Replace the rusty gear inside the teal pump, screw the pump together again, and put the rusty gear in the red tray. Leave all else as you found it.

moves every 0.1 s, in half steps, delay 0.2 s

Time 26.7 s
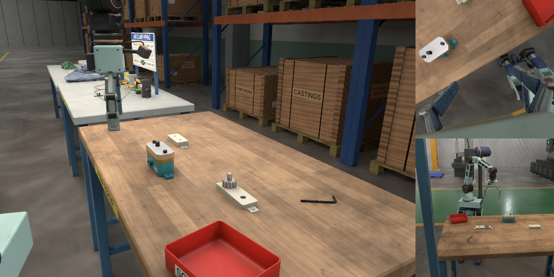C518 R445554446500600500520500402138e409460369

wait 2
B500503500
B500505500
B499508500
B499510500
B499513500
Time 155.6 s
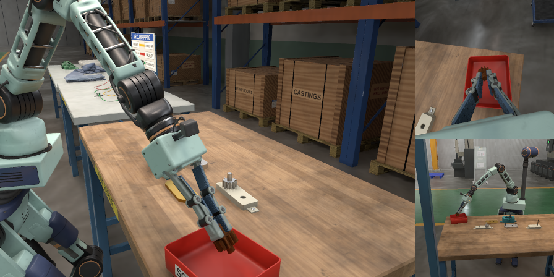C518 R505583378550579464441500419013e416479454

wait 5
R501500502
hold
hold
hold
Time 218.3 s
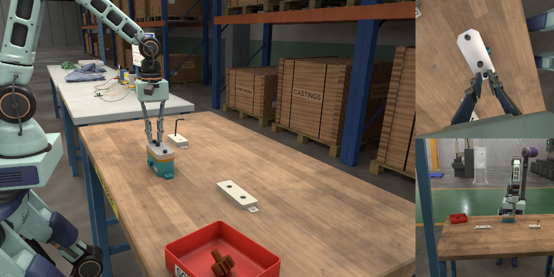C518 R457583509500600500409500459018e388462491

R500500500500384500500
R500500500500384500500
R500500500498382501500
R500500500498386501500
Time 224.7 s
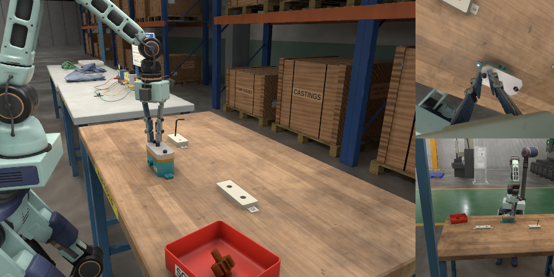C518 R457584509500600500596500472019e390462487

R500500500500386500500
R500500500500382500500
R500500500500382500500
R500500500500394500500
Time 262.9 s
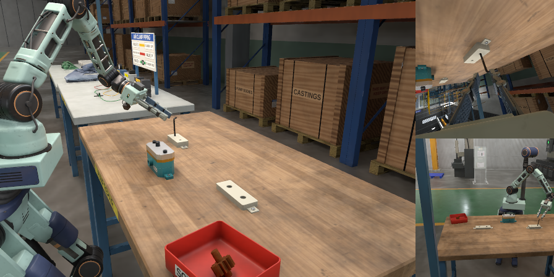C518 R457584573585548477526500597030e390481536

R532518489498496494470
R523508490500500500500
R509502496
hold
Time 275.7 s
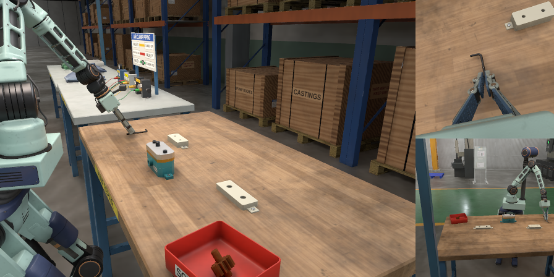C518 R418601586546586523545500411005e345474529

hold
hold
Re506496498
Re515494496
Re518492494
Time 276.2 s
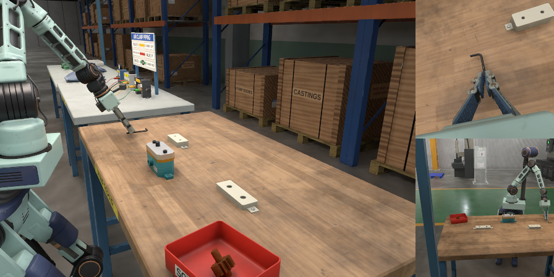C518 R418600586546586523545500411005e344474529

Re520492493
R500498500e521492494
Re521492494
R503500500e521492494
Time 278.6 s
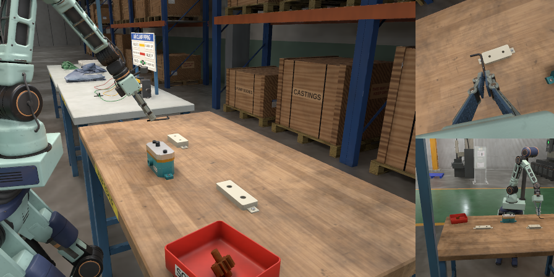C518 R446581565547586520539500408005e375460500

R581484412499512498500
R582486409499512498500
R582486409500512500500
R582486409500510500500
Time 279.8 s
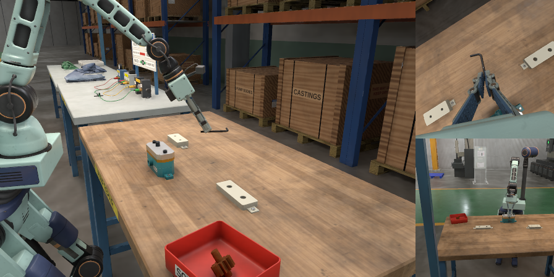C518 R501575506550586507514500401005e395464489

R587514415499510498500
R587514415500510497500
R587512415500510497500
R587512413499512498500
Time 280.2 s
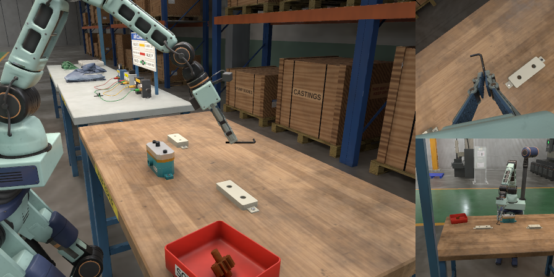C518 R521578487550586502505499400005e411471485

R587514415499512498500
R586518418499510498500
R583524418499510498500
R575534429500508497500
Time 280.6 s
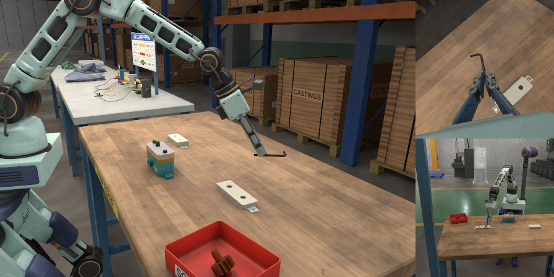C518 R540581468550586498497500400005e426482478

R562542443499506496500
R551550452498504497500
R545556456499504498500
R538552464
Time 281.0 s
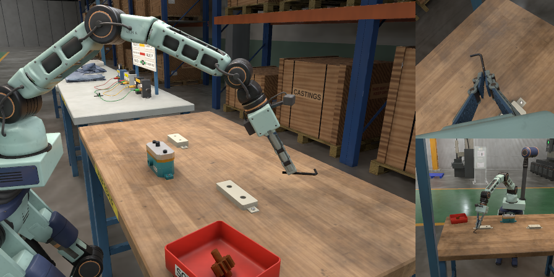C518 R557588452550586495491500400005e440499471

R528542474
R515520486499502498500
R505506496
R501500502
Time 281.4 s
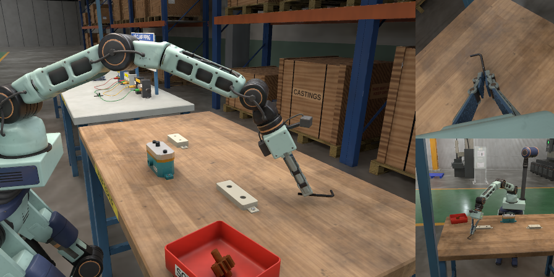C518 R565599444550586494489500401005e447515466

hold
hold
R498504501
R501508502
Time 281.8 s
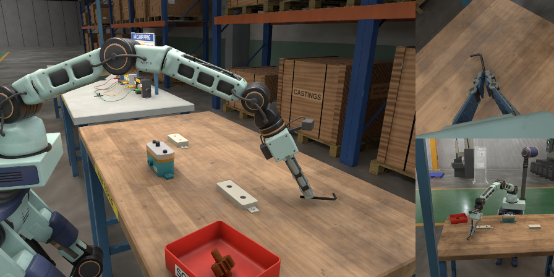C518 R566600443551586493488499401005e448516466

R501510502
R500512500
R500510500
R500512500
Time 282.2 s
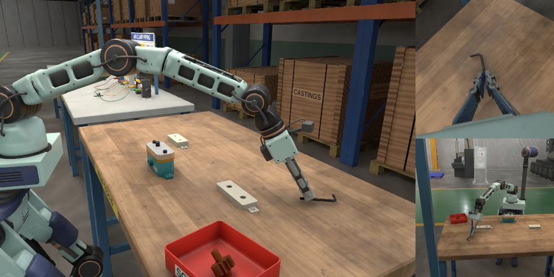C518 R566601444550586494488499401005e448517466

R501510502
R500500500500500500500
hold
hold
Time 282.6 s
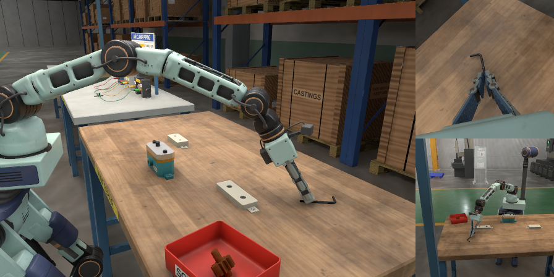C518 R566603443551586493488499401005e448518466

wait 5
R498500501500500500514
hold
R500498500
hold
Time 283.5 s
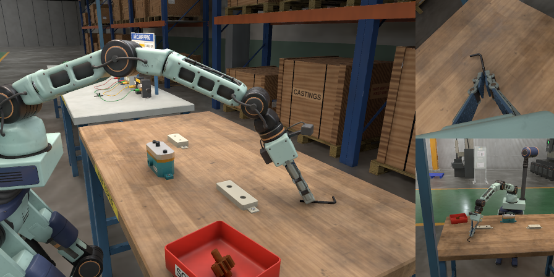C518 R566603444551586493488499401006e448517466

hold
hold
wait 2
R500482500
R497462500
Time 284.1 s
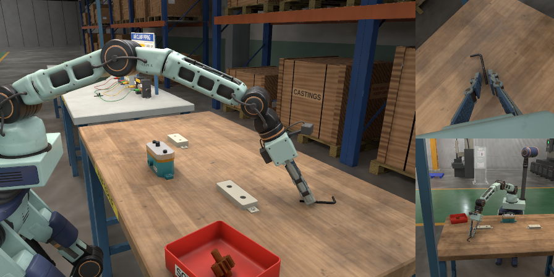C518 R566602444551586494488499401020e448517466

R485438504501500502500
R469428506501500504500
R449418508502500509500
R436420511501500512500
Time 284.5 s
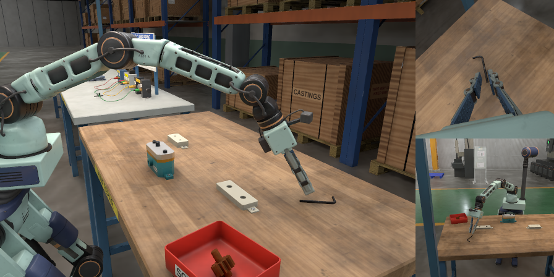C518 R564593444550586494488500401020e446512467

R437426512503500510500
R444436512502500509500
R458454507502500509500
R474470505
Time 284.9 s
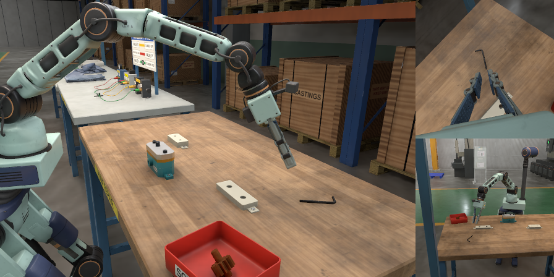C518 R551576446545589495489500401020e437496469

R488488501
hold
hold
hold
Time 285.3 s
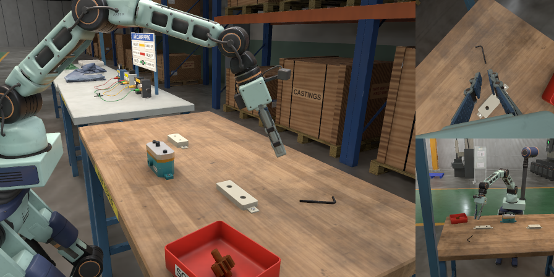C518 R546571447542591495489500401020e432490470

hold
hold
hold
hold
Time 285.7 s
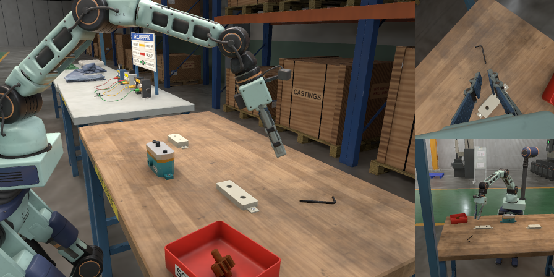C518 R546571447542591495489500401020e433490470

hold
hold
hold
hold
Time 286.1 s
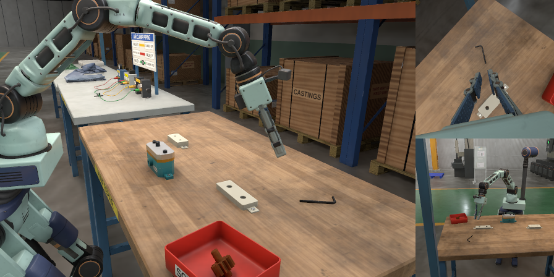C518 R546571447542591495489500401020e433490470

done
